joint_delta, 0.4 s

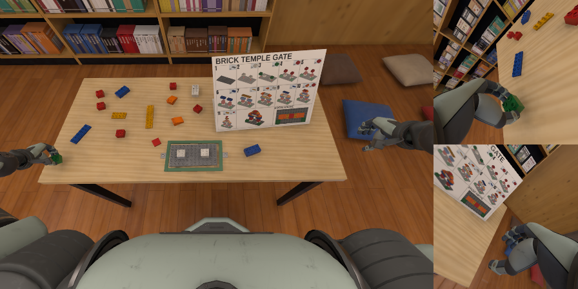R joints 141 103 57 124 79 18 -61, 389 -439 938, 0 0 -100, 98 -18 -1, 44, tips 13 11 104, 18 67 105, 3 68 105, -10 68 102. L joints 119 61 -21 76 -20 1 -38, 405 623 764, 0 0 -100, -93 -36 0, 26, tips 13 -20 104, 19 -59 105, 5 -58 105, -8 -34 49. Torso joints 708. Base. Head 0 62. Camera 116 1 1424, 47 0 -88, 0 -100 0

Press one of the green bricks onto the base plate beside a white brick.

R499501499500498501499501t500500500i500500500m500500500r500500500 L603419440728511633465485t501476492i499513497m500512496r500499499 B500500500
